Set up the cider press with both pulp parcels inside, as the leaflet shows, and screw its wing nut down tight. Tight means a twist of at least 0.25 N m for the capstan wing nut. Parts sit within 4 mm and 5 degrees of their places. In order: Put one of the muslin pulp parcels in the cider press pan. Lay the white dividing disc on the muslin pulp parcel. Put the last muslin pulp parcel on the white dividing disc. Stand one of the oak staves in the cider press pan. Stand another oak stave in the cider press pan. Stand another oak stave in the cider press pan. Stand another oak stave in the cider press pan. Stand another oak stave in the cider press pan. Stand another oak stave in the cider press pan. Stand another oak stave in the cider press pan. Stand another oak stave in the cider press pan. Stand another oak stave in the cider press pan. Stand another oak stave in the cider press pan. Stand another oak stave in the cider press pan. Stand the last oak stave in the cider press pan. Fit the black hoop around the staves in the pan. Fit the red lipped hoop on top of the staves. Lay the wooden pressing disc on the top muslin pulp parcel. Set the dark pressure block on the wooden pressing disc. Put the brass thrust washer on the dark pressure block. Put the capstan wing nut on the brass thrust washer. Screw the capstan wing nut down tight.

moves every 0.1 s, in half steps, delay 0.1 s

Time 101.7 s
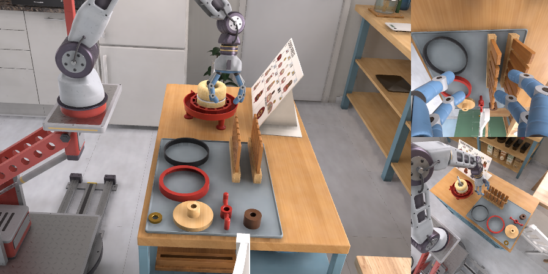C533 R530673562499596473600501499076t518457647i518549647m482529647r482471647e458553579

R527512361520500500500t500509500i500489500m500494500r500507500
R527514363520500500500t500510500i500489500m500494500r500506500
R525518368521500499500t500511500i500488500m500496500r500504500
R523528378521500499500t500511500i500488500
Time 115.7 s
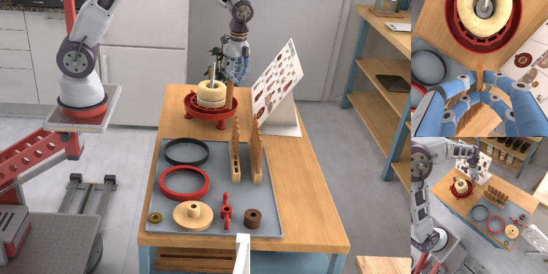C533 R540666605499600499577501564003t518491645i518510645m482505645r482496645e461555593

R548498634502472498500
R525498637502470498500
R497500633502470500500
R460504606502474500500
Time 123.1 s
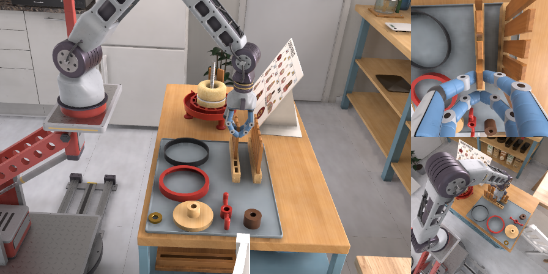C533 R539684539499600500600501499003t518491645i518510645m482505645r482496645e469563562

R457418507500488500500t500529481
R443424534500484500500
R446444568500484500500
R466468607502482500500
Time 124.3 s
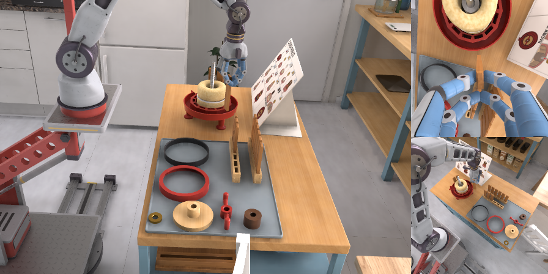C533 R538666599499600500594501533003t518491645i518510645m482505645r482496645e459554590

R568500626500484498500
R549500628500484498500
R523502626502484498500
R486504599502486500500
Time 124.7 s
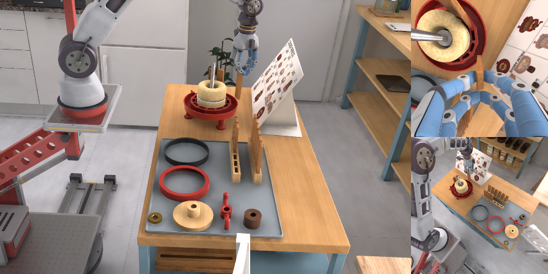C533 R548666622499600499591501542003t518491645i518510645m482505645r482496645e466560599

R456510566502488500500
R444514529500490498500
R449518507500492498500
R470512497
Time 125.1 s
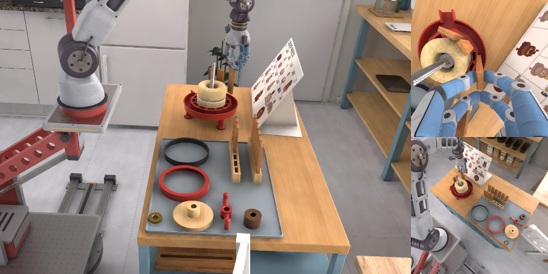C533 R540668634500600499587501549003t518491645i518510645m482505645r482496645e464560606

R488504499
R498500500
hold
hold
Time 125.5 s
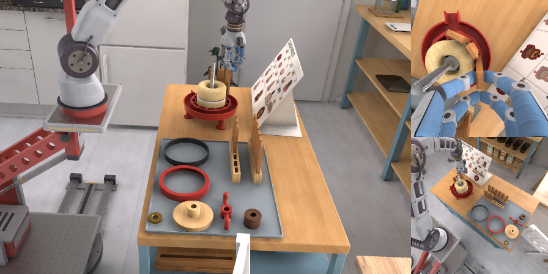C533 R537669633500600500587500550003t518491645i518510645m482505645r482496645e462558605

R497510497
R495520497
R495522497500500498500
R498516500
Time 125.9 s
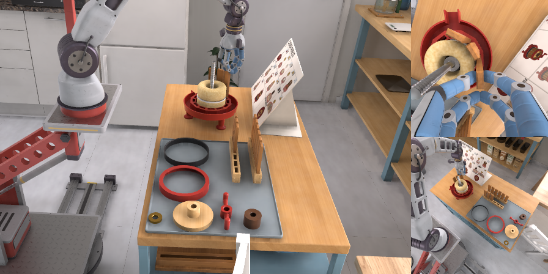C533 R537672633500600500587500550003t518491645i518510645m482505645r482496645e462558605

R500518500
R500526500
R500530500
R500528500
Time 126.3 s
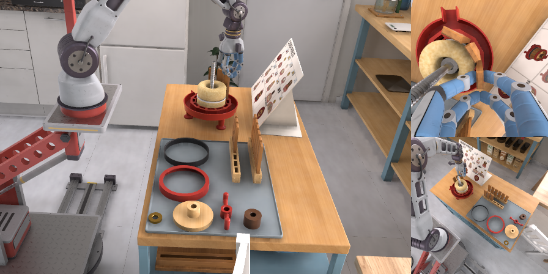C533 R537677633501600500587500550003t518491645i518510645m482505645r482496645e464560606

R500518500
hold
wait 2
R500498500t500516492i500475487m500477487r500523486
Rt500501500i500499500m500499500r500501500
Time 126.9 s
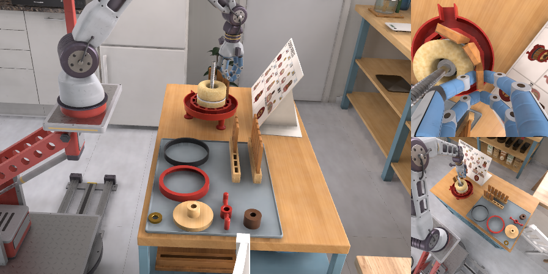C533 R537679633501600500587500550003t518491645i518510646m482505645r482496645e465560606

R500498500t500499500i500501500m500501500r500499500
hold
Rt500500499i500500499m500500499r500500499
R500498500t500500499m500500499
R500486500t500496500i500503500m500503500r500497500
R500472500t500496500i500503500r500497500
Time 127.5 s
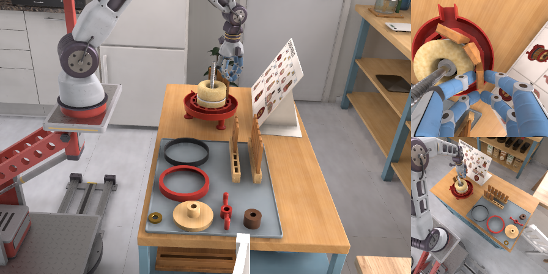C533 R537679633501600500587500550009t518489645i518513646m482508646r482493646e465560606

R500456500m500502500
R501448496m500505500r500494500
R500442482500506500500t500499501m500505501r500493501
R501444459500514502500m500505501
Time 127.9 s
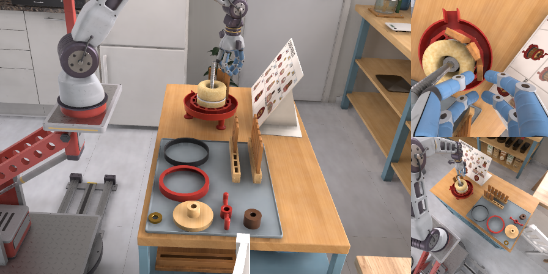C533 R537671633501600500587499550015t518485645i518516646m482511645r482490646e461558605

R501470422500518502500i500500501
R504500392500520500500
R503520369500520500500m500501500r500499500
R503522366500520500500
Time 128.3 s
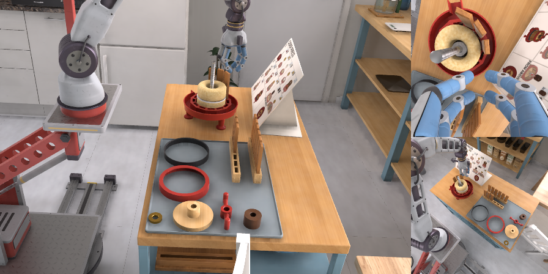C533 R537665619500600500592500540016t518484646i518516647m482515646r482484646e458554598

R504522362500522502500m500501500
R504524364500522502500
R506524362500522500500
R504524364498520500500
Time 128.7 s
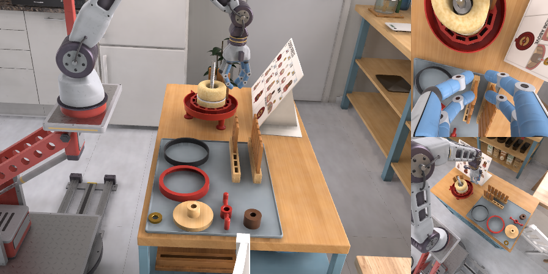C533 R538669591499600501597500526016t518484646i518516647m482516646r482484646e460554587

R504522364498520500500
R503524366498520502500
R504532374500522502500
R504540392498520500500
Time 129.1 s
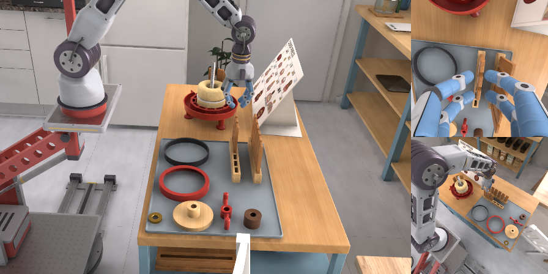C533 R539675561499600501599501510016t518484646i518516647m482516646r482484646e464558572

R501546431498516500500
R499546467498512500500
R500530492
hold
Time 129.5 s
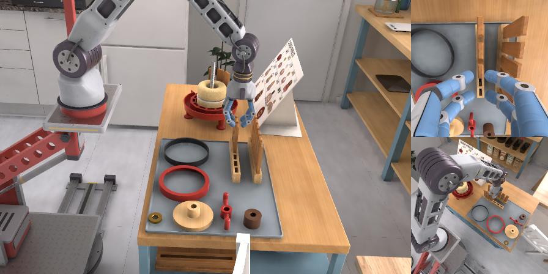C533 R539684548499600501600501499016t518484646i518516647m482516646r482484646e468562566

hold
hold
hold
R502514500
R502528500t500501500i500497500m500499500r500501500
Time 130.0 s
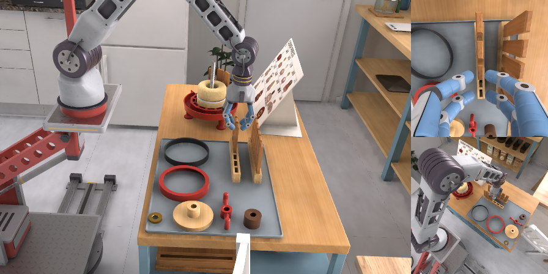C533 R539684548499600500600501499016t518484646i518516647m482516646r482484646e468561566

R500536500t500504500i500494500m500495500r500505500
R500530500t500504500
R500520500t500504500i500494499m500495500r500505500
Rt500504500i500494499m500495500r500505500
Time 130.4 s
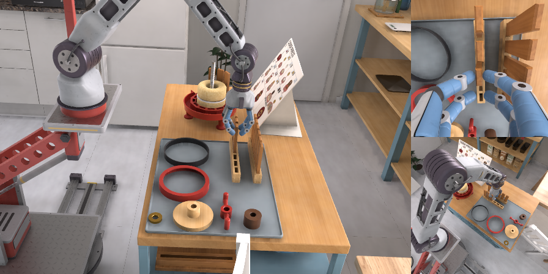C533 R539690548499600500600501499009t518487646i518512647m482513647r482487647e471564566

Rt500499500i500499499m500495500r500505500
Rm500495500r500505500
Rm500495500r500505500
Rt500514494i500482492m500484492r500516492
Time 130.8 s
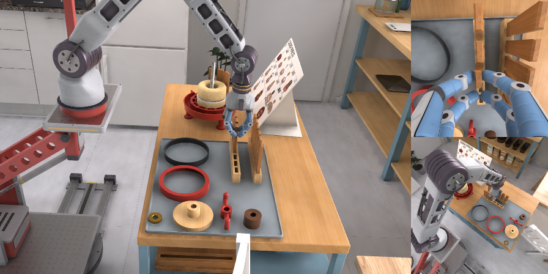C533 R539691548499600500600501499009t518486647i518511647m482508647r482492647e472564566

Rt500526487i500465480m500469479r500531479
R500498500t500534479i500456466m500459465r500541465
R500484500m500460467r500540467
R500468500
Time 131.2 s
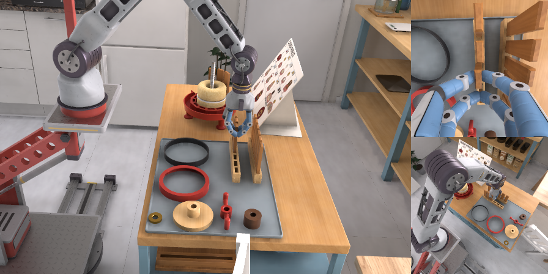C533 R539691548499600500600501499003t518489646i518509646m482505645r482495645e472564566

R500452500
R496442499
R477428501
R456418506
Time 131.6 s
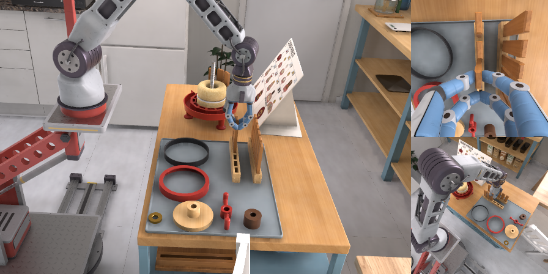C533 R539682548499600500600501499003t518490646i518509646m482505645r482496645e467561567

R441424534
R442442567
R462468606
R488486628
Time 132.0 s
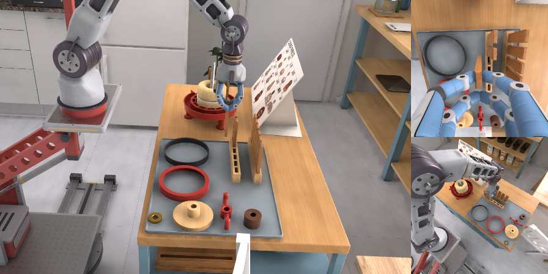C533 R529668555500600500600500499003t518490646i518509646m482505645r482496645e453551572

R509498641
R519498642
R533500638
R546500635502498500500
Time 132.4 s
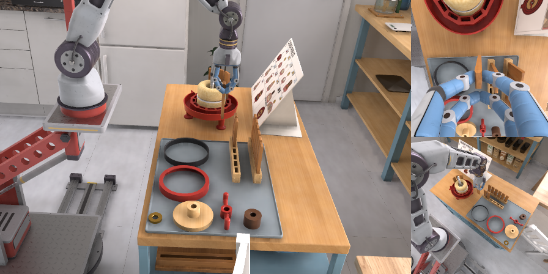C533 R529666582499600499600501499003t518490646i518509646m482505645r482496645e451549583

R555500629
R557500621
R536504604
R511510587
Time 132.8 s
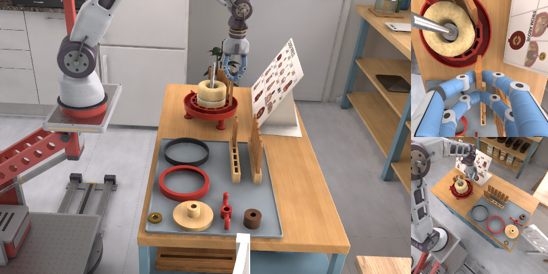C533 R540666610499600499600501500003t518490646i518509646m482505645r482496645e461556596

R487516567
R481518549
R484514527
hold
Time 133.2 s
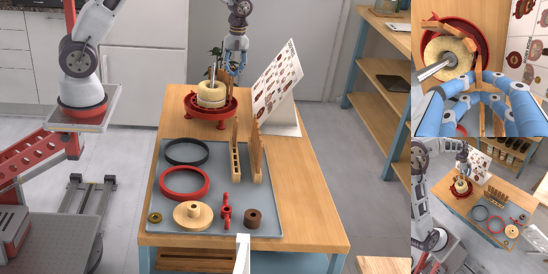C533 R538668622499600500600501500003t518490646i518509646m482505645r482496645e461557600

hold
hold
R498508500502500502500
R498516502
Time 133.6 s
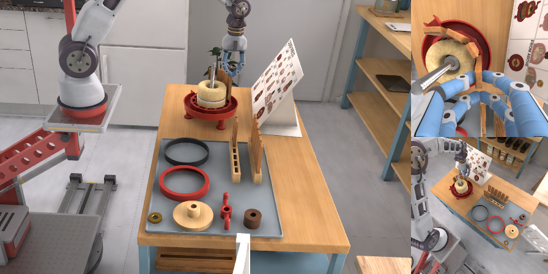C533 R537669624499600500600501500003t518490646i518509646m482505645r482496645e461557601

R498520502502500502500
R500516500
R500520498
R500524500
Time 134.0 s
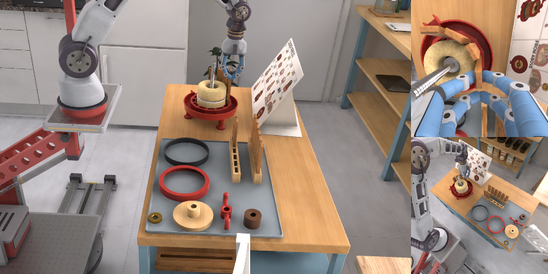C533 R537674624498600501600502500003t518490646i518509646m482505645r482496645e463558601

R500528500
R500528500
R500518500
hold
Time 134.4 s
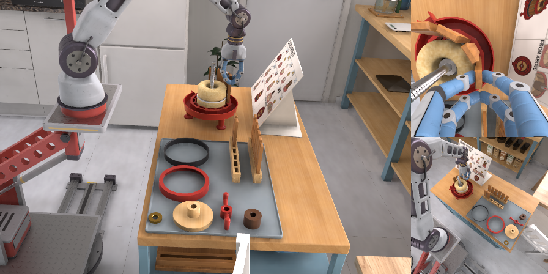C533 R537679624498600501600502500003t518490646i518509646m482505645r482496645e466560602

hold
R500500500
hold
Rt500517492i500475487m500477487r500523487
R500498500t500501500i500499500m500499500r500501500
Rt500499500i500501500m500501500r500499500
hold
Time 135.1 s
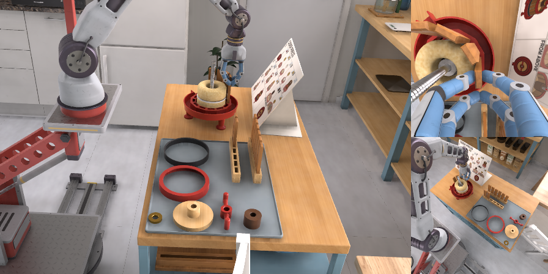C533 R537678624498600501600502500008t518488647i518511647m482507646r482493646e465560602

Rt500500499i500500499m500500499r500500499
Rt500500499
R500492500t500496500i500504500m500504500r500496500
R500480500t500494500i500505500m500508500r500492500
R500466500i500505500m500508501r500492501
R500456500t500498500r500494501
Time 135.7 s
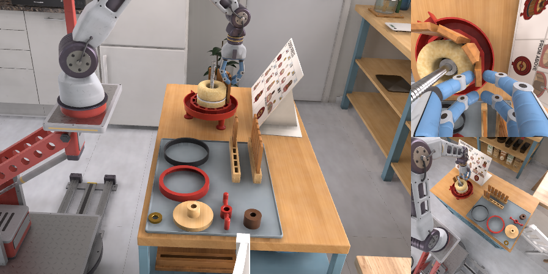C533 R537677624498600501600502500014t518484646i518514646m482510646r482490646e465559601

R500448492t500501501
R501442476t500502500
R502456447m500501500r500499500
R503486413t500501500
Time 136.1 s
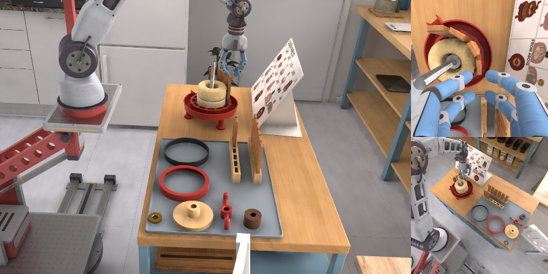C533 R537665621498600501600502500018t518483647i518517646m482515646r482484647e459555598

R503514388498500500500
R503526376
R502528371
R505530368
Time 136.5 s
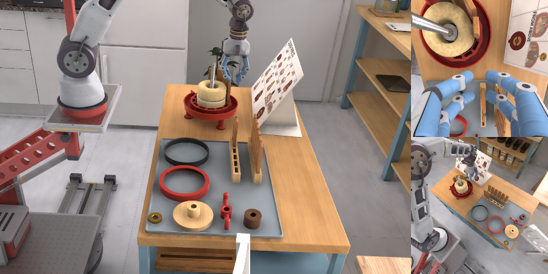C533 R538668598498600501600502500017t518484647i518517646m482516646r482484647e460554588

R505528370498502500500
R505528370
R503532378
R502540390498500498500
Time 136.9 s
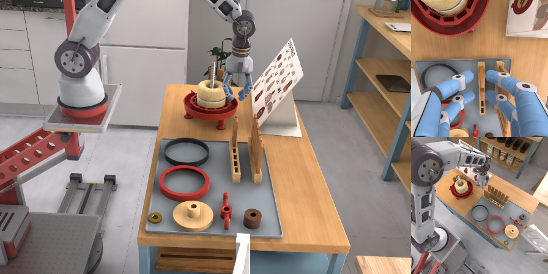C533 R539673575498600501600502499017t518484647i518517646m482516646r482484647e462556580

R501546420
R500550455
R502538484
R501520496
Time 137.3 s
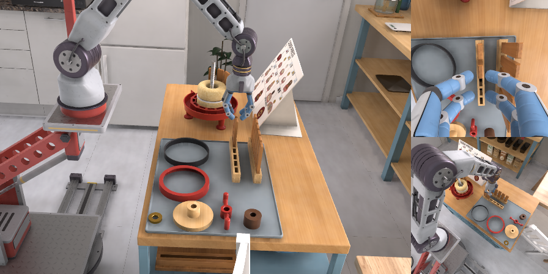C533 R539681558499600501600501499017t518484647i518517646m482516646r482484647e467560571

hold
hold
hold
R500514500
R500526500t500502500i500499500m500499500r500502500
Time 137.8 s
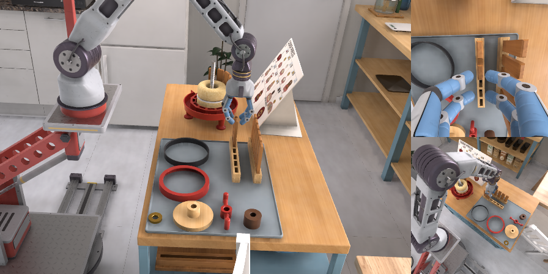C533 R539684558499600500600501499017t518484647i518517646m482516646r482484647e469561571

R500534500t500505500i500496500m500495500r500505500
R500530500t500505500
R500520500t500505500i500496500m500495500r500505500
Rt500505500i500496500m500495500r500505500
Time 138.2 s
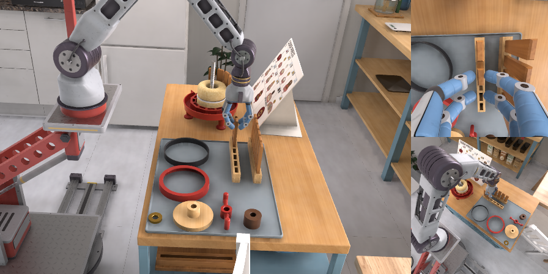C533 R539690558499600500600501499011t518488647i518514646m482513647r482487647e471563571

R500500500t500505500i500496500m500495500r500505500
Rt500500499i500501500m500495500r500505500
Rt500499499m500495500r500505500
Rt500514493i500481491m500484491r500517491
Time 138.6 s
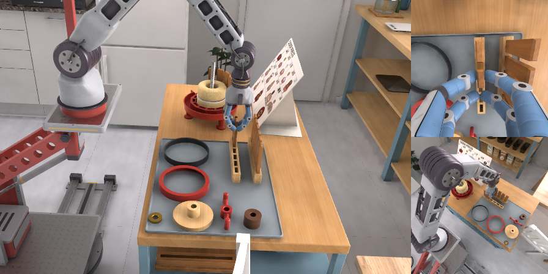C533 R539691558499600500600501499007t518490647i518514647m482508647r482493647e472563570

Rt500527486i500464479m500468478r500532478
R500498500t500534478i500455467m500459465r500541465
R500484500t500532479m500460467
R500468500t500530479i500455467r500539467
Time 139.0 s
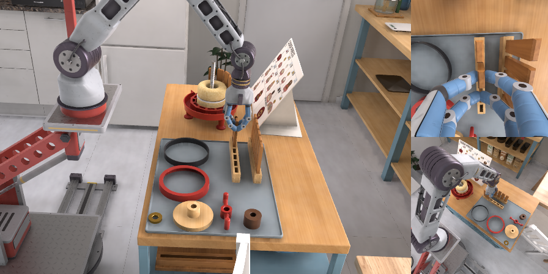C533 R539691558499600500600501499003t518494646i518513646m482505645r482496645e472563570

R500452500r500539468
R496442501500502500500
R475426503502510500500
R451416509502518500500
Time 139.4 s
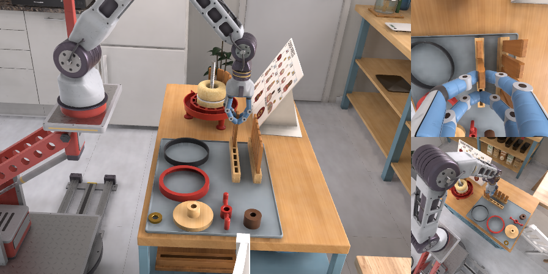C533 R538680558500600500600500498003t518494645i518513646m482505645r482496645e464558572

R437424535500524500500
R439442570500528502500
R461468610500530502500
R486486634500528502500
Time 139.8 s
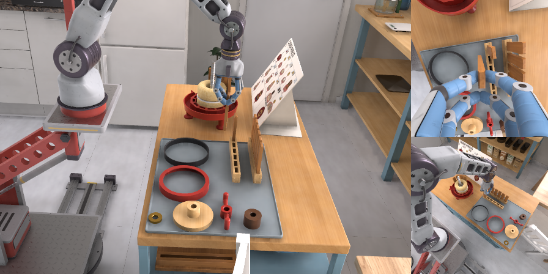C533 R528668565500600500599500483003t518494645i518513646m482505645r482496645e452550576

R510500646500528502500
R523502643502528500500
R532506638502528500500
R532510630502524500500
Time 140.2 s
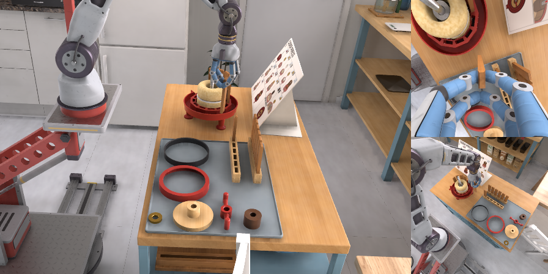C533 R528666592499600499593501464003t518494645i518513646m482505645r482496645e451549587

R522516603502520500500
R511518570502514498500
R503512533
R501506513500502500500
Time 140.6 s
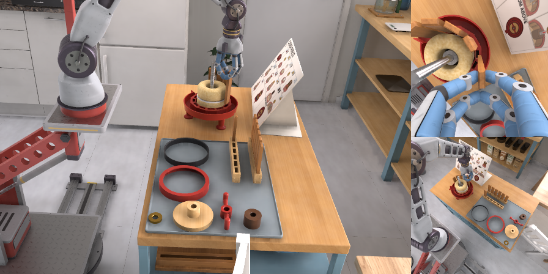C533 R533669613499600500587501451003t518494645i518513646m482505645r482496645e457553596

hold
hold
hold
R495506503500500498500
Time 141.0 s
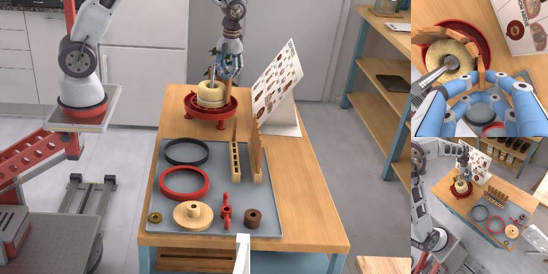C533 R533669615499600500587501450003t518494645i518513646m482505645r482496645e457554597

R490514506499500496500
R490516506
R496516501498500498500
R500520500
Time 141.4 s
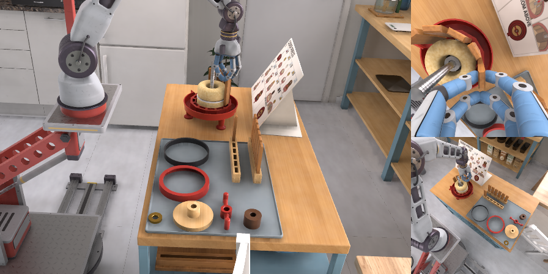C533 R531672616501600499587498450003t518494645i518513646m482505645r482496645e457553597

R500526500
R500528500
R500526500
R500518500
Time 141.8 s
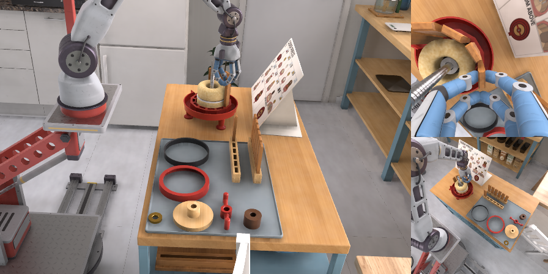C533 R531677616501600499587498450003t518494645i518513646m482505645r482496645e459555598

hold
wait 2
R500498500t500516492i500474487m500477487r500523487
Rt500499500i500499500m500499500r500501500
R500498500i500501500m500501500r500499500
